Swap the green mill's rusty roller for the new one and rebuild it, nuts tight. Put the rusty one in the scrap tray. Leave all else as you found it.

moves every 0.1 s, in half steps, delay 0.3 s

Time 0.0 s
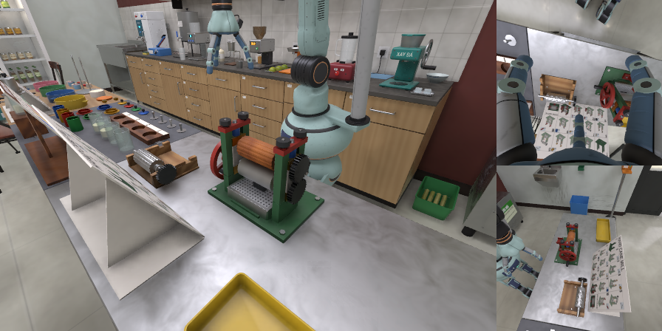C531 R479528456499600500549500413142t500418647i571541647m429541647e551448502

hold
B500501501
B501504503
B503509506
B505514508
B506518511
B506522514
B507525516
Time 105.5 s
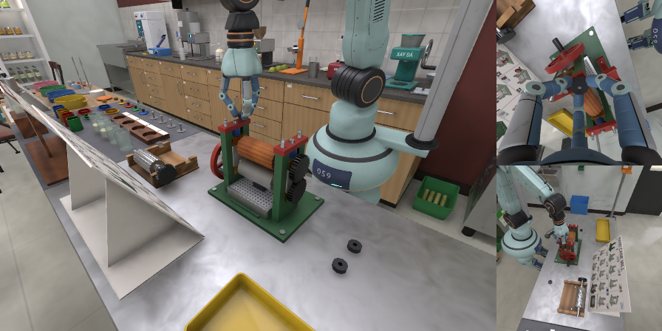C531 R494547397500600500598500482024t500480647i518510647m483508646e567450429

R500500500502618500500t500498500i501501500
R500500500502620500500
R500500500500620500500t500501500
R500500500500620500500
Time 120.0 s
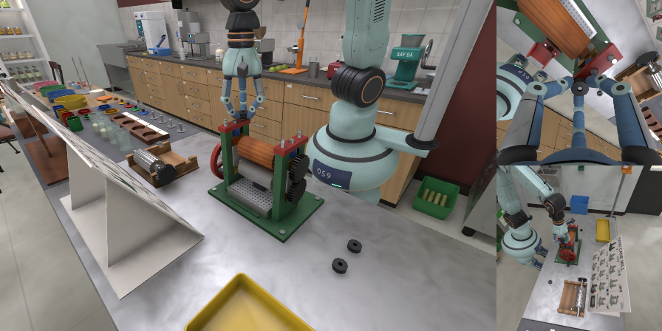C531 R495547398500600500407500535022t500482647i517510647m483509646e567450429

R500500498498380500500i488488493m515496493
R500500498498382500500
R500500496500382500500
R500500496500380500500
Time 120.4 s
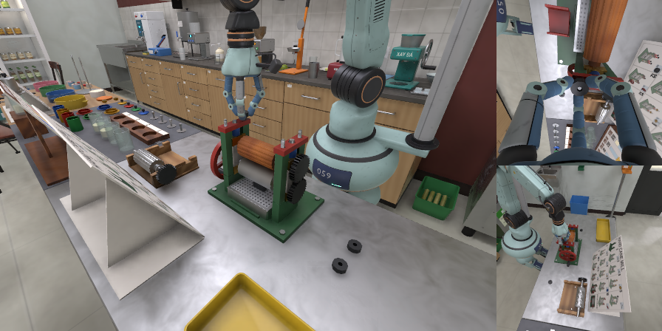C531 R494546398500600500414500448022t500482647i517510647m483508646e567450429

R500500496498382498500
R502500496498380498500
R502500498498382500500
R502500498498382500500
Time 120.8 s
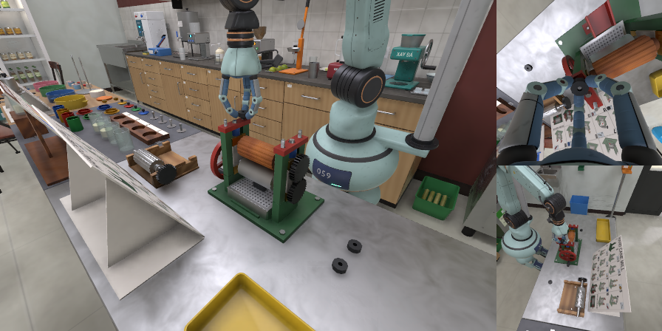C531 R494546398500600500487500401022t500481647i517509647m483509646e567450429

R502500498498382500500
R502500498498382500500t500506497i494494497m507498497
R502500498498380500500t500499500i499500500m499500500
R502500500500432500500t500498500i501501500m498501500
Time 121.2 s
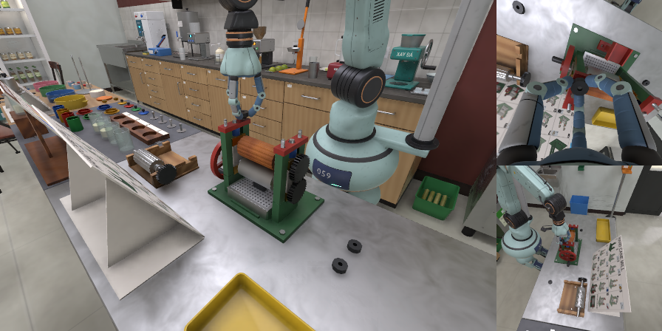C531 R494546397501600500569499428022t500481647i518509647m484509646e567450429

R502500500500532500500t500496500i503502500m496502500
R502500500500596500500t500494499i505503499m495504500
R500500500502616500500t500495499m497503500
R500500500502620500500i502502500
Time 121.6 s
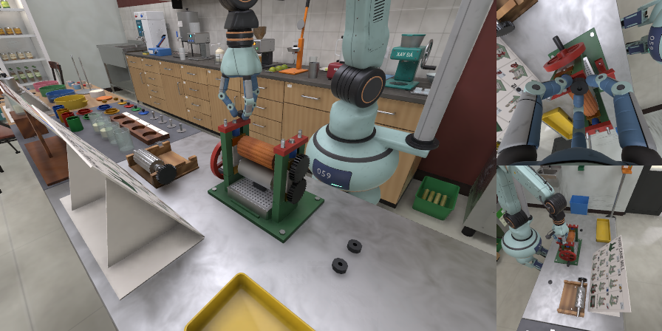C531 R494546397501600500597499478026t500479647i519510647m482509646e567450428

R500502500502618500500t500500501i500501500
R500500500502616500500t500501500
R500500500502620500500m499500501
R500500500502620500500
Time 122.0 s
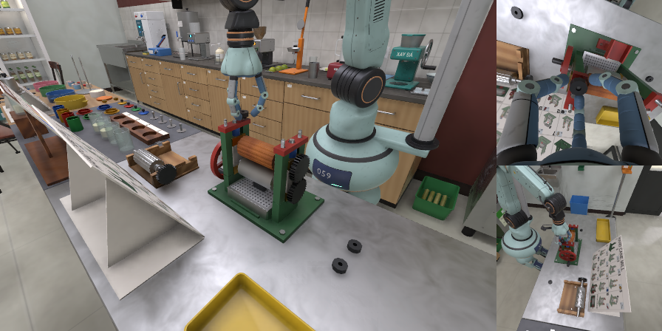C531 R494546397500600500546500411036t500473646i523513647m479513646e567450429

R500500500500620500500
R500500500500618500500
R500500500502616500500
R500500500502616500500
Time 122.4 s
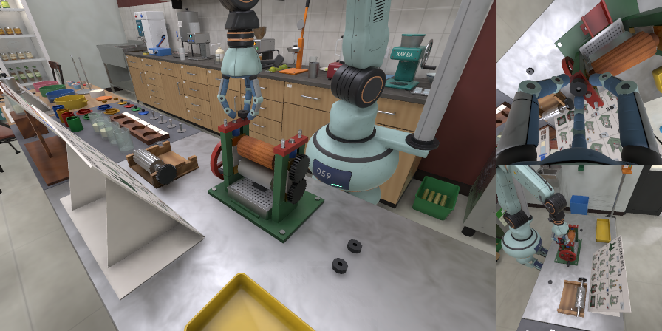C531 R494546397500600500459500409036t500474647i523513647m478513647e567450429

R500500500500618500500
R500500500500618500500
R500500500502620500500
R500500500502620500500
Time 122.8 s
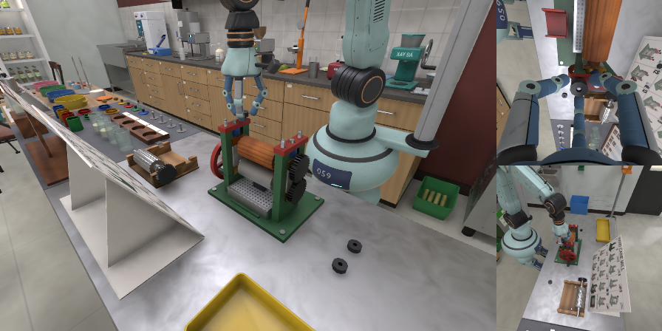C531 R494546397500600500403500475036t500474646i523513647m478513647e567450429

R500500500502620500500
R500500500500616500500
R500500500500618500500
R500500500502618500500
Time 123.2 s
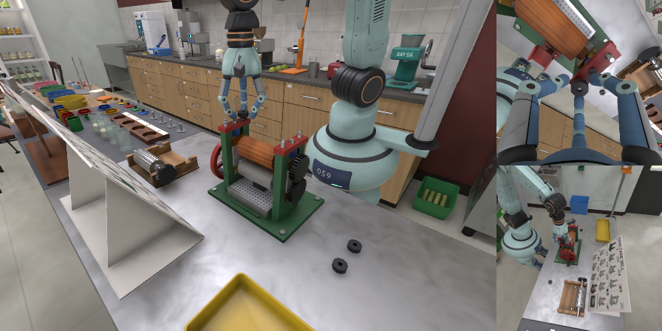C531 R494546397500600500420500561036t500474646i523513647m478513647e567450429

R500500500502618500500
R500500500502618500500t500505500i496497500m505497500
R500500500502618500500
R500500500502592500500t500505500i496498500m505497500
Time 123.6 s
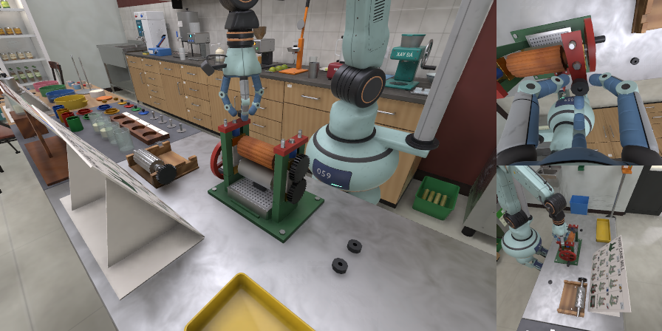C531 R494546397501600500497500600036t500474646i523513647m478513647e567450429

R500500500500546500500t500505500i495498500m505497499
Rt500505500i500501500m503498500
Rt500502499i497498498m504497498
Rt500505497i491495496m509494496
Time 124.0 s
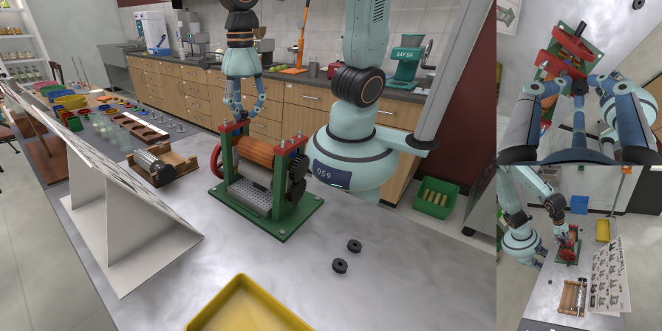C531 R494546397501600500566500575026t500479647i519511647m482510647e567450429

R500500500500472500500t500509495i486492493m514491492
R500500500500426500500t500510495i486492493m514491492
R500498500500392500500
R500498498498380500500
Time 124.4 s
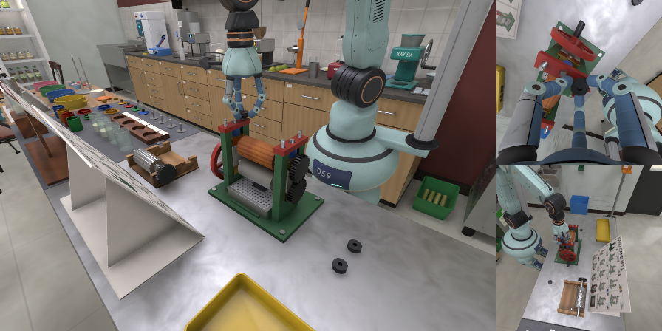C531 R494546397501600500565500576024t500481646i518510646m484510647e567450429

R500498498498382500500i488491494
R500498500498382500500
R500498498498380500500
R500498498498382500500
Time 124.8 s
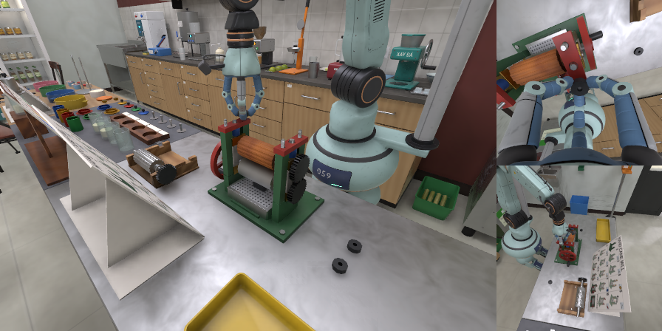C531 R495546397501600500492500600023t500481646i517511646m484509647e567450429

R500498498498382500500
R500498498498380500500
R500498498498384500500
R500498498498380500500i490490494m515493493
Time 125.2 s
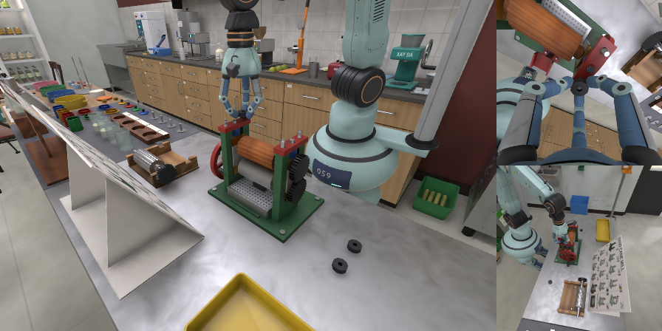C531 R494546398500600500416500555023t500481646i517511646m483509647e567450429

R500498498498382500500
R500498498498382500500
R502498498500382500500
R502498498500382500500
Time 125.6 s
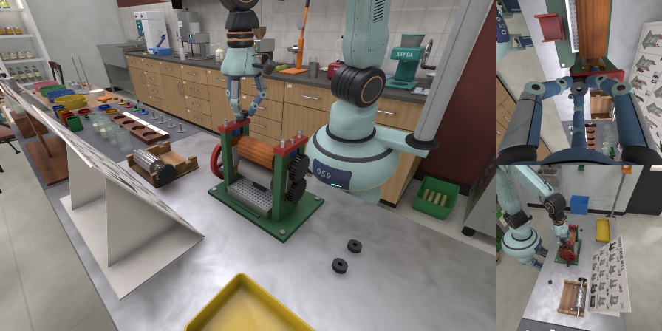C531 R494546398500600500405500469023t500481646i517510646m483509647e567450429

R502498498498382498500
R502498498498382498500
R502498498500382500500
R502498500500380500500
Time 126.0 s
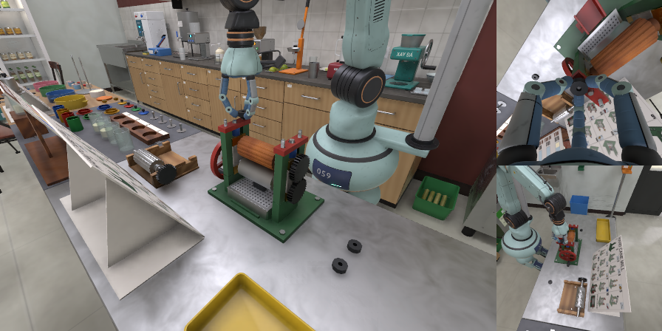C531 R494546397500600500465500406023t500480646i517510646m484509647e567450429

R502498500498380500500
R502498500498382500500
R502498500500382500500
R500498500500382500500t500511495m512492493
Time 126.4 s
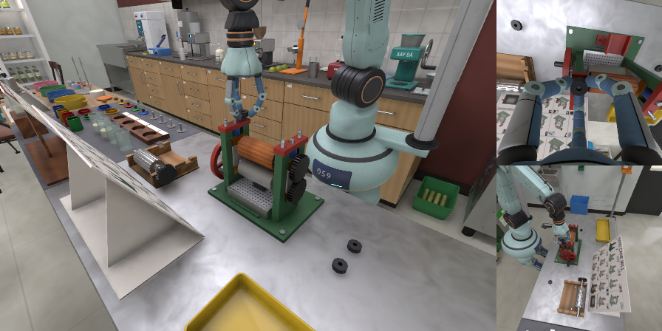C531 R494546397500600500552500414023t500480646i517509646m484509647e567450429

R500494500498408500500
R500484502498458500500
R500476502500488500500
R500476500t500509496i490494495m509493495
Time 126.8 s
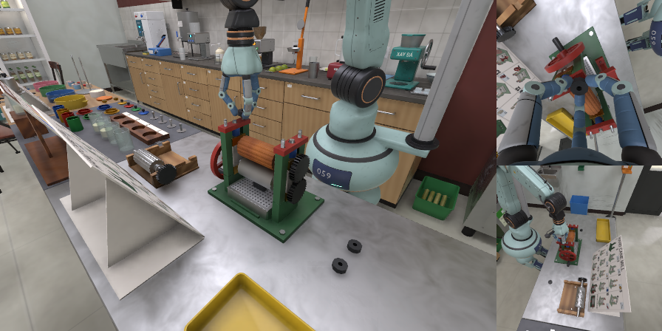C531 R494546397500600500599500484023t500480646i518508646m485509646e567450429

R500482500t500508497i492495496m507494496
R500490500
hold
hold
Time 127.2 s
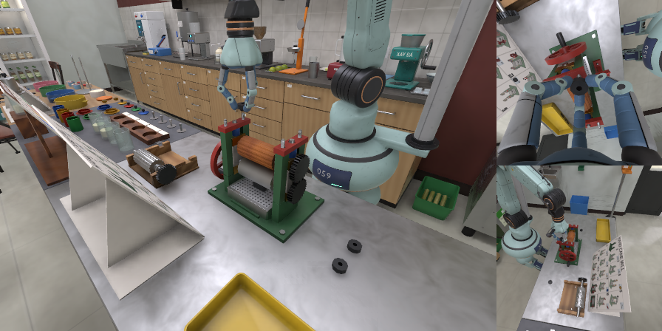C531 R494541397500600500600500495023t500480646i518509646m485509646e569450429

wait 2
R490494513500518500500
R478488530500538500500m507493496
R461490558500558500500
R448496580502572500500t500510496i490495495m508492495
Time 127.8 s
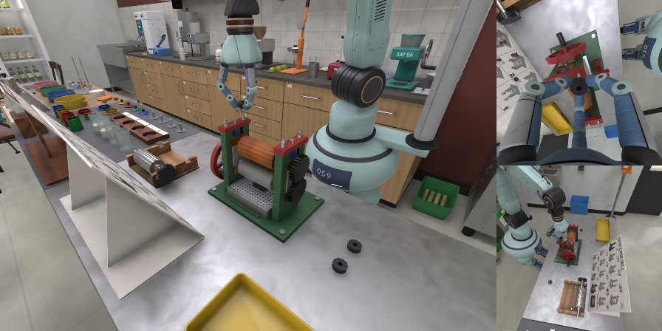C531 R494540397500600500600500495023t500480646i519509646m485509646e569449430

R438500595502584500500m509492495
R434500601502590500500t500511495i489493495m511492494
R434502601502588500500t500512495i489492495
R433502603502590500500
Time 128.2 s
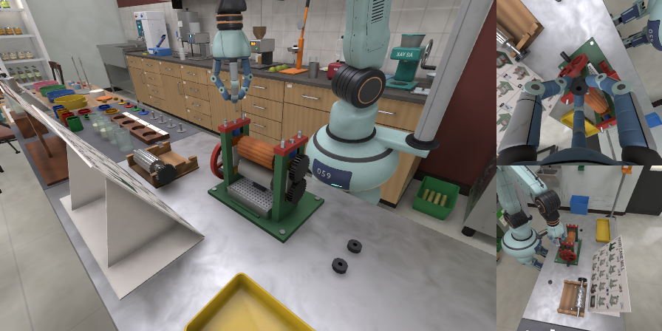C531 R487538409500600499590499456023t500480646i518509646m484508646e566450429

R433502603502590500500
R434504599504590500500
R439518593504596500500
R446538584502602500500
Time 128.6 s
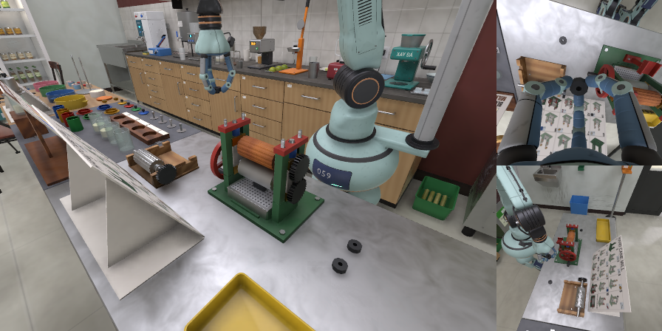C531 R472538431501600499542499409023t500480646i518509646m484508646e555453431

R458568562502604500500
R473592539502602500500
R488608519504596500500
R497616506504592500500
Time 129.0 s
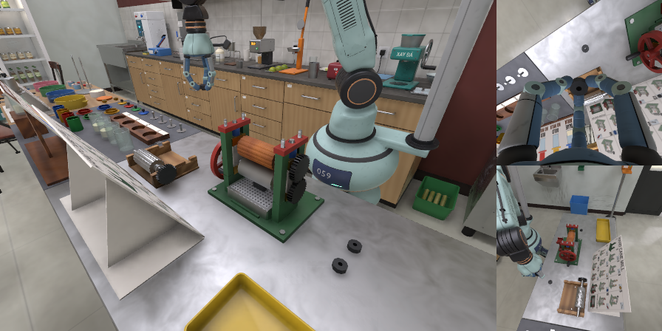C531 R459542451501600499472499404023t500480646i518509646m484508646e541458436

R500620498502590502500
R502620498502590502500
R502616500502586502500
R500608498500580502500
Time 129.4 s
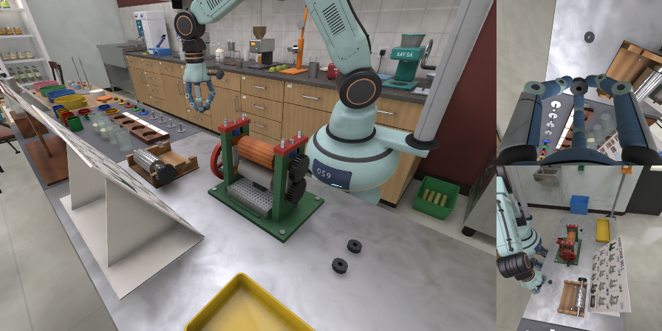C531 R456565457501600500414501449023t500480646i518509646m484508646e530464439

R502582498500558500500
R502554500500536500500
R502536500500518502500
R500526498t500509496i492494496m508493496
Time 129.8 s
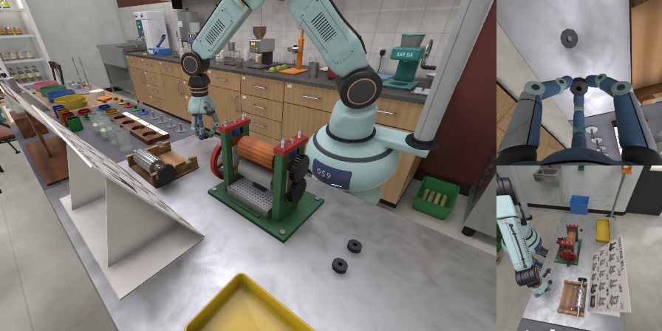C531 R456590457500600500401500511023t500480646i518509646m484508646e520472440

R500516498t500503499i497498499m503498499
R500506500500500500500t500499500i501501500m499501500
Rt500497500i503502500m497502500
Rt500496500i504502500m496502500
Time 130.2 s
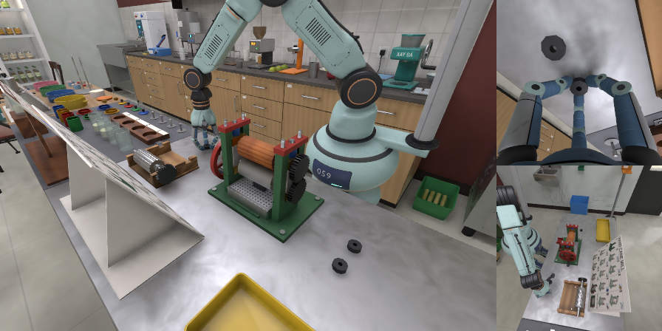C531 R456600457500600500404500528023t500480646i518509646m484508646e515477441

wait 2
R500480500t500497501
R500450500t500492501i507504501m491505501
R500418500500506500500t500494501i505503501m493504501
R500398500500510500500t500497500i503503500m495503500
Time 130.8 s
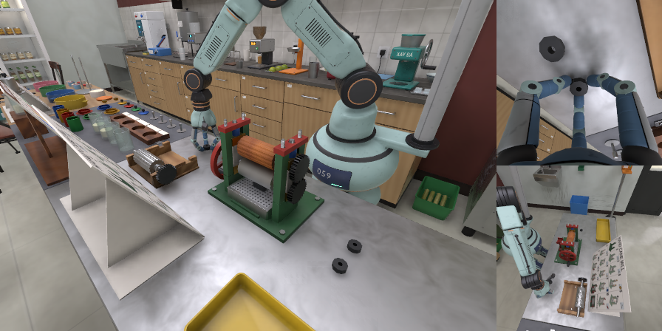C531 R456600457500600500404500529028t500477646i520511646m482510645e515477441

R498386500500512500500
R498380500500512498500i500501500m500501500
R500378502500512498500
R500378500500514498500
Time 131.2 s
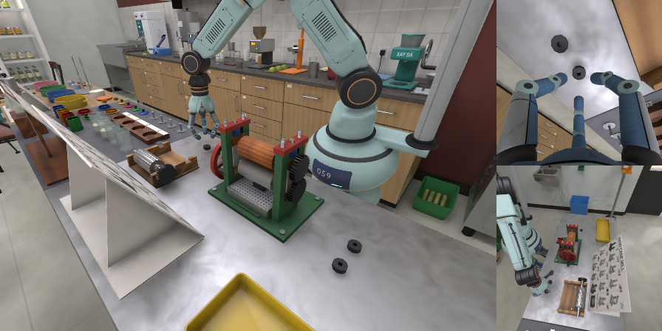C531 R456584457499600500405499532043t500470647i526514647m474514647e523469440

R503382492500514498500
R508390481500514498500
R524418452500514500500
R537450422500514500500
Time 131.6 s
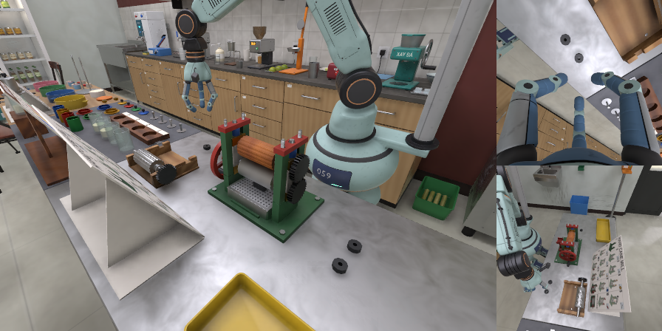C531 R456557457500600500409500541043t500471647i526515647m474515647e534462439

R548476403500514498500
R553494395500512498500
R555500392500512500500
R555500392498512500500
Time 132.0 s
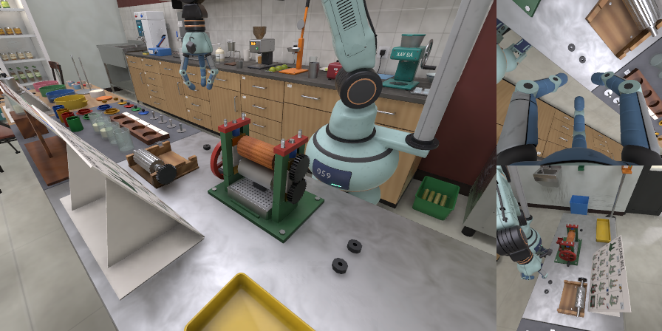C531 R461539447499600500414499551043t500471647i526515647m474515647e544456435

R555500392498512498500
R555500392498512498500
R553500394498512500500
R550502397498512500500
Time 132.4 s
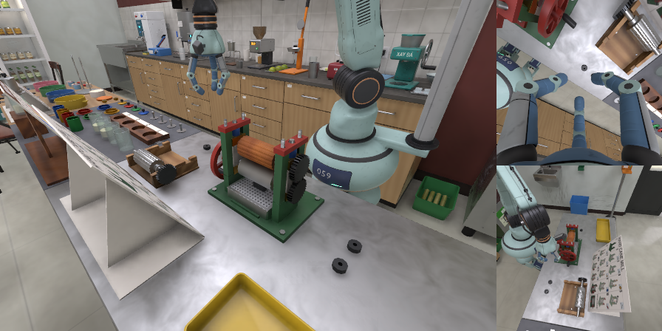C531 R473538423499600501419499559043t500471647i526515647m474515647e556453429

R539502422498510498500
R526502447498506498500
R513500473498504500500
R503500490
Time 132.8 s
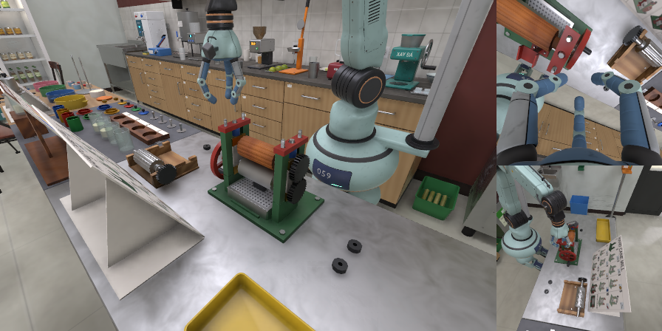C531 R484538400499600501425499566043t500471647i526515647m474515647e563451427

R500500498
hold
hold
R500518500
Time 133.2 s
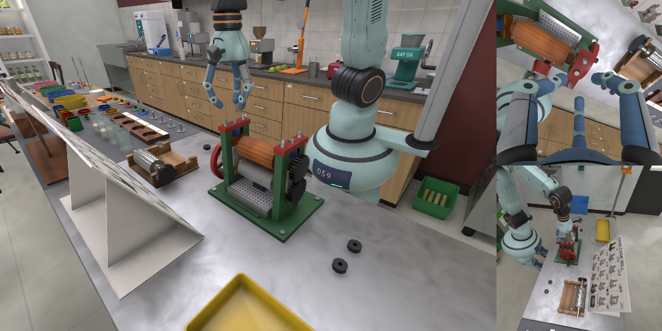C531 R488538393500600500427500569043t500471647i526515647m474515647e563451427

R500536500
R498542498
R500542498
R500538500
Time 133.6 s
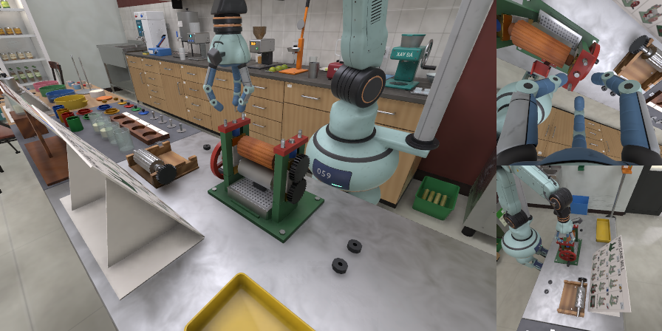C531 R488541393500600500427500569043t500471647i526515647m474515647e563451427

R500532502
R500518500
R500506500
hold
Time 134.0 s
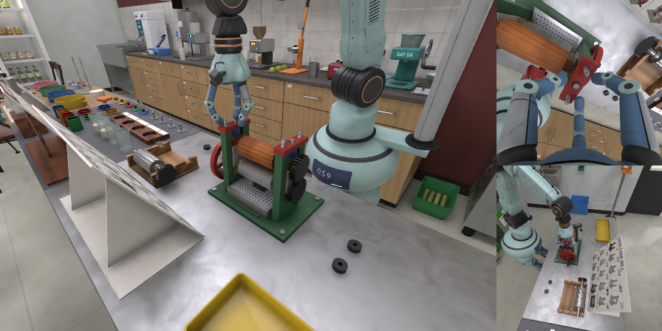C531 R488550393500600500427500569043t500471647i526515647m474515647e560452425

Rt500505500i496497500m504497500
hold
Rt500505500i496497500m504497500
Rt500500499i500500499m505497500
Ri501500500
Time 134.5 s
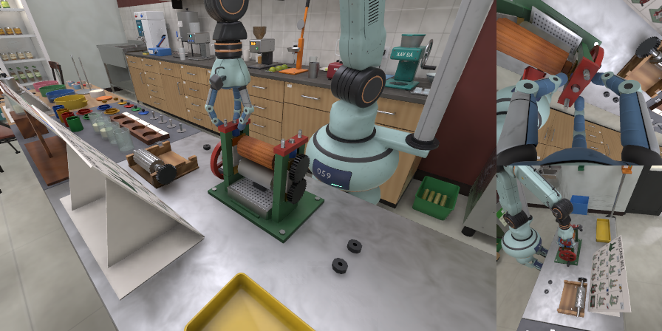C531 R488551393500600500427500569042t500472647i525514647m475515647e559452425

Rm505496500
Rm505496499
Rt500499500m506495499
Rm506495499
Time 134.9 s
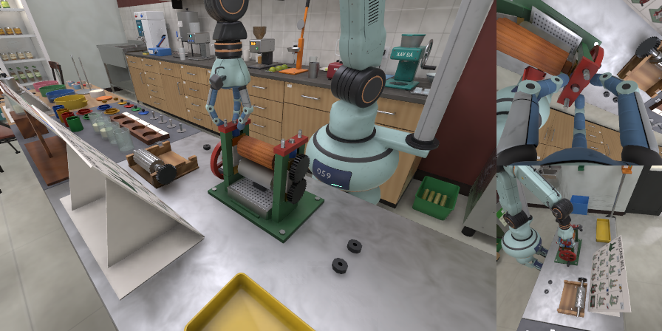C531 R488551393500600500427500569036t500473647i523514646m479513647e559452425

Rm506495499
Rm506494499
Rm506494499
Rm507494498
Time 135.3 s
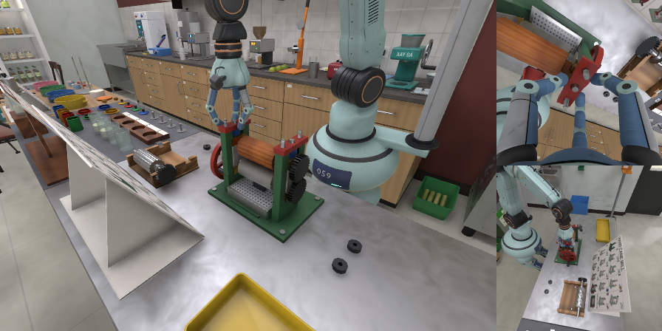C531 R488551393500600500427500569035t500472646i524514647m483512648e559452425

Rm507493498
Rm507493498
Rm507492498
Rm507492498
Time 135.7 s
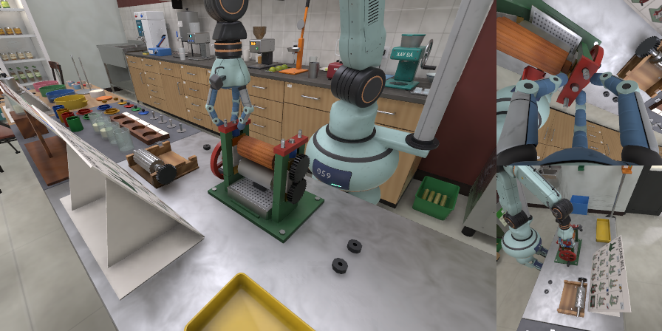C531 R488551393500600500427500569033t500472646i524514647m487511649e559452425

Rm508491497
Rt500505499i493496498m509490494
Rt500510496i487493494m515487489
R502498496t500514495i483491492m518484486
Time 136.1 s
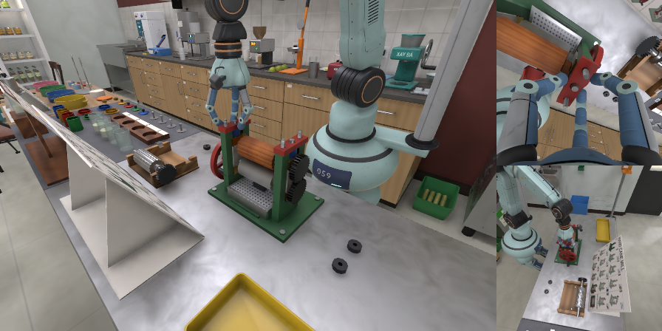C531 R488551393500600500427500569031t500471646i524514647m490511650e559452425

R502480496i489493494
R502460498t500514495i494493497m511483490
R500452498i498492499
R500456496m509483491
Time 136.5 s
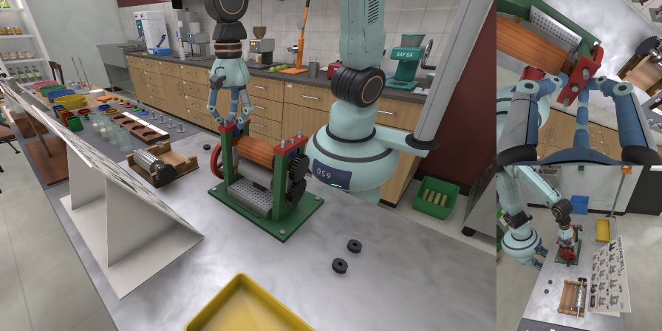C531 R488551393500600500427500569020t500474646i513511643m498510646e559452425

R502472496i498492498m508483492
R502488498m506483492
Rm503483494
hold
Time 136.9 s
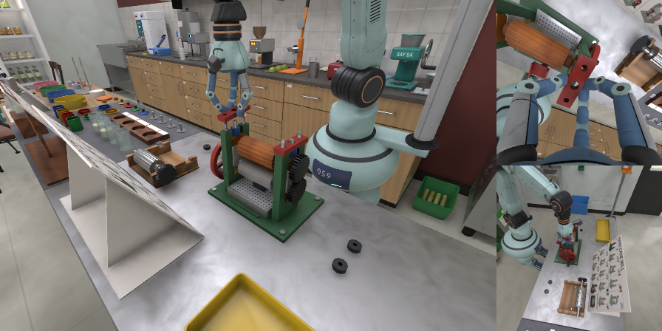C531 R488542393500600500427500569019t500472647i513508644m500509645e562451426

hold
Ri498495498m502483494
hold
Rt500516493m501482494
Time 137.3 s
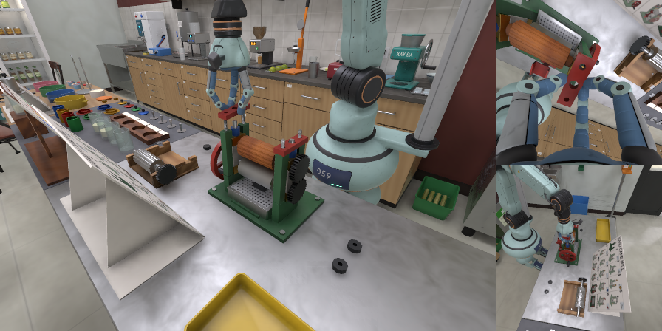C531 R488541393500600500427500569019t500471647i514507643m500508645e563451426

R498496502500498500500
R492486513500490500500t500517493i499495498
R485480528500482498500
R471484557498474498500i500495499m501483495
R456492585498466498500
R448498601500462498500
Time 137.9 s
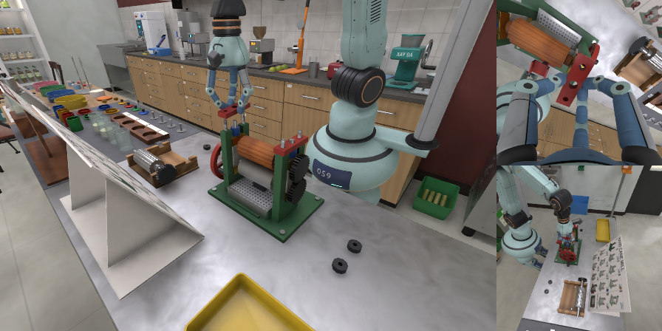C531 R487540394500600500425500566018t500470647i513507643m499507645e563451427

R443500606500460498500t500518493i501494499m501484495
R443500606498460498500
R443500608498460498500
R443506608500458498500
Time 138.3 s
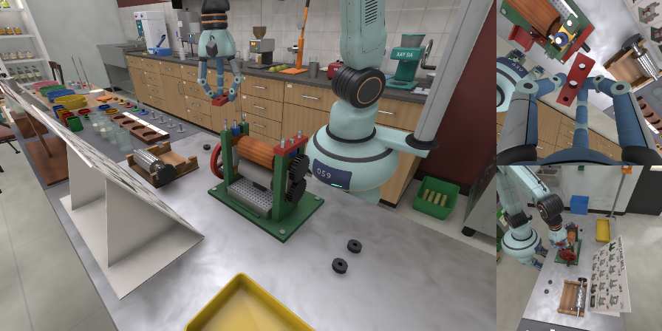C531 R479538410502600499411502547018t500471647i514506643m499507645e559452428

R446518602500456498500
R453548589498450500500
R464578568498448500500
R479602540498452498500
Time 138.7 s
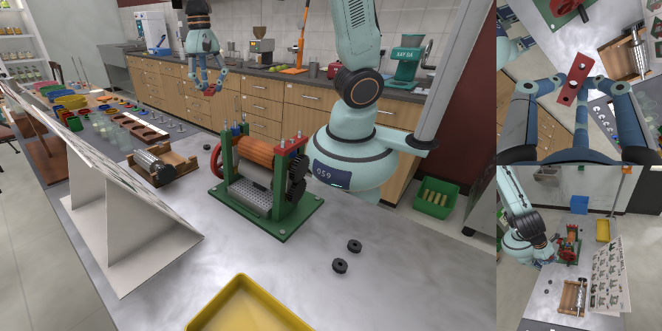C531 R467539434504600499402504518019t500470647i514506643m499507645e548455431

R492614513498456498500
R500620500498458500500
R502620498498460500500
R502616498498460500500
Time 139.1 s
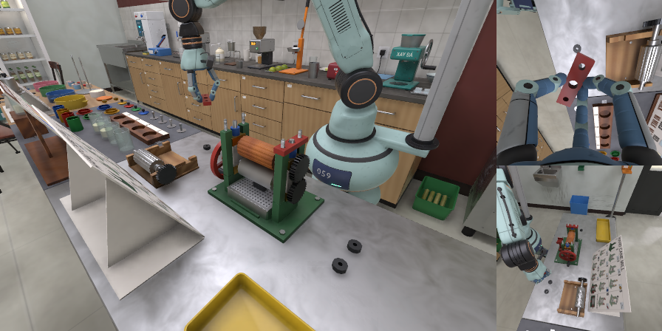C531 R459554449506600498402506481019t500471647i514506643m499507645e535461436

R500608498496464500500
R500584498498474500500
R500558500498482500500
R502536498
